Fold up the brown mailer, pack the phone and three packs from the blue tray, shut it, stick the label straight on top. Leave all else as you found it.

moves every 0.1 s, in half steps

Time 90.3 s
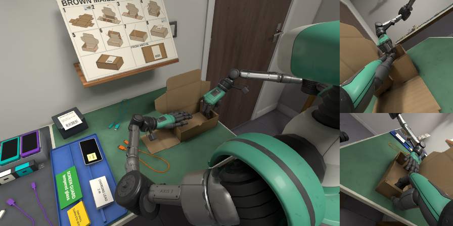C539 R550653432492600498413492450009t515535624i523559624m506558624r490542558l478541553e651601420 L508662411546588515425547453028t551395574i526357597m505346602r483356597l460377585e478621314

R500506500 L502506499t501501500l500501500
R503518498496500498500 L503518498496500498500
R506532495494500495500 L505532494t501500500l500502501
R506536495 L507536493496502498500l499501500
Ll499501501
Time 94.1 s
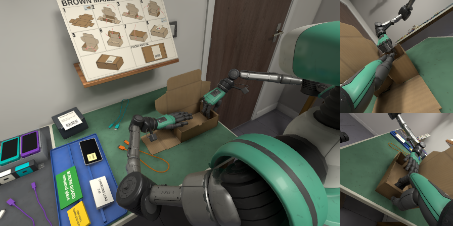C539 R550654432492600497414492450009t515535624i523559624m506558624r490543557l479541553e650602420 L508662410546588515425547453027t550394573i526357597m505346602r483356597l461376584e478622314

Lt501501501l499497494
R498504504 Ll499499495
Ll499499497
L502504499l499500499
Ll499500500
Rt501509497i500497499m500497499 L502498499l499500501
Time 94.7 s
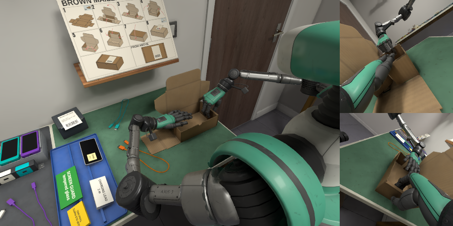C539 R550653432492600497414492450009t515535624i523559624m506558624r490542558l479541553e651602420 L508662411546588515425547453028t550395574i526357597m505346602r483356597l460375580e478622314

Rt502516495i500494499m500494498 L502486496l499500502
Rt502518493i499493498m499494497r500500499l500501499 L501470494l499501502
Rm499494497r500501498 L499454491t503501500l500501503
R502504503t501517494i499493498m499493498l500501498 L499454491t504501500
R501504509m500493498 L500462493t504501500l501501502
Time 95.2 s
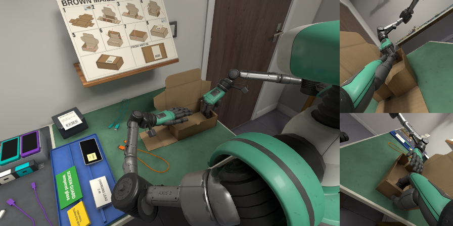C539 R550653432492600497414492450005t516538623i523558624m506557624r490543557l478542552e650602420 L508654409546588515425547453029t553396574i526357597m505346602r483356597l459376583e476620312

R504504516 L501476494l501502503
R505504524i499492497
R505504524
R504502519
R504502512
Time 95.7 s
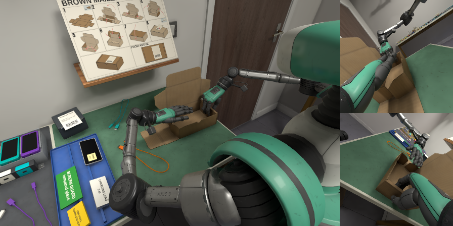C539 R550653437492600497414491450005t516537624i523557624m506557624r490543556l478542551e649602421 L508651409546588515425547453029t555396574i526357597m505346602r483356597l460377585e475619311

hold
hold
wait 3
L500498500
L502498499
hold
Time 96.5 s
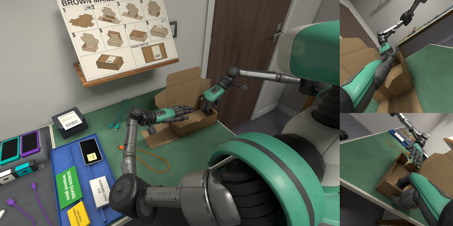C539 R550653437492600497414492450005t516537624i523557624m506557624r490543556l478542551e649602421 L508651408546588515425547453029t555396574i526357597m505346602r483356597l460377585e475619311

hold
Rt501515494r500500499 L497500500
R501502502t500507498i499497499m500497499 L488494497499506506500
Rt500499500i500501500m500501500r500500501 L473486493498510511500
R501498502r500500501 L457476489498518518500e487466519
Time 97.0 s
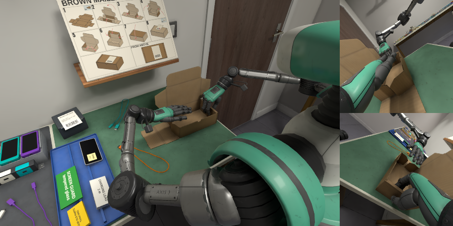C539 R550653437492600497414492451007t516536624i523558625m506558625r490543556l478542551e649602421 L504649407542590512421543456029t555396574i526357597m505346602r483356597l460377585e475618312

R501494502t500499500i500502500m500502500 L444470484498522524500e485458523
R501490502t500498500i500502500m500502500 L437466481497526527500e487456527
R500486500t500497500i500503500m500503500 L436466479497526527500e490458527
R499482498500500497500t500490500i500509500m500509500r500498503l500499501 L439466480497526527500
R497480500t500485501i500515501m500514501r500499504l501498505 L439470480497526527500
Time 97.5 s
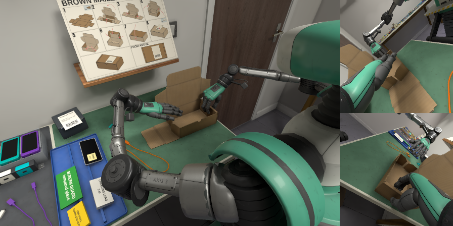C539 R550650437493600497413493450020t515529624i523565625m506565625r490542558l478541552e649601421 L488642402522597504406523475029t555396574i526357597m505346602r483356597l460378585e472607317

R496488498501502494500t500482501i500519501m500518501r500498506l500499504 L436492477498524524500
R496496498503502493500t500481500i500519500m500519500l501498504 L436516477497518520500
R495500496503502490500t500485500i500513500m500514500r500499504l501498503 L450534479498510511500
R492500496504500492500r500499503l501499503 L470538485499504506500
R494502495504500492500r500500502 L486528491
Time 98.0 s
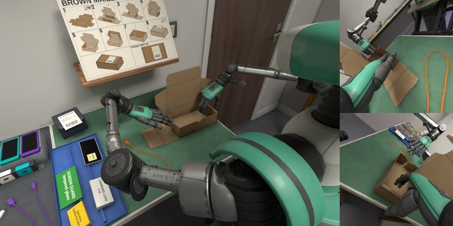C539 R549650437499600499413499451065t515507625i523587625m506587625r490540565l479538558e647599422 L475647397511599501402511486029t555396574i526357597m505346602r483356597l460378585e472604320

R496504495503502490500
R495504496503502490500r500500501l500500501
R495502496503502490500
R495502496504500492500
R495502496504502492500
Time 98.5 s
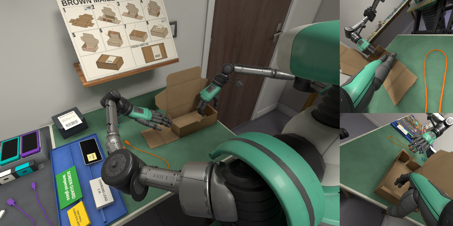C539 R548651436507600502412508452066t515506625i523587626m506587625r490540566l479539559e643598423 L475648397511599501402511486029t555396574i526357597m505346602r483356597l460378585e472605320

R495504496504500492500
R495502496503500490500
R496502498
hold
hold
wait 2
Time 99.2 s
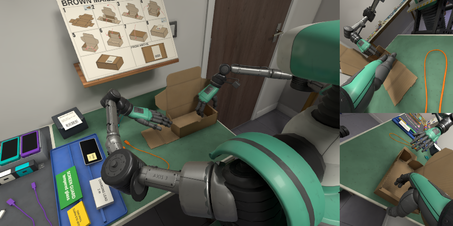C539 R548651436512599504413513453066t515506625i523587626m506587625r490540566l479539559e640598423 L475648397511599501402511486029t555396574i526357597m505346602r483356597l460378585e472605320

hold
R503498498
R505498496
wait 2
R500500500
hold
Lt503501500i500501501m500501501
Lt517516510i496508509m499517514r500506507l500501501
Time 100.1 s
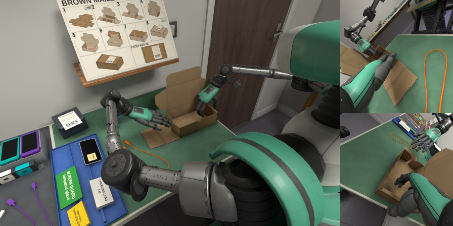C539 R548651435512599504413513453066t515506625i523587626m506587625r490540566l479539559e641598423 L475648397511599501402511486029t556396574i526357597m505347602r483356597l460378585e472605320

Lt522544528i493519518m499564523r502544523l501514511
Lt503573544i490527521m500599495r505589507l509556516
Lt462590542i492526517m502588460r507593469l517579489
Lt446575524i496520510m505546454r505557449l515565463
Li499511505m502511475r503518464l513528460
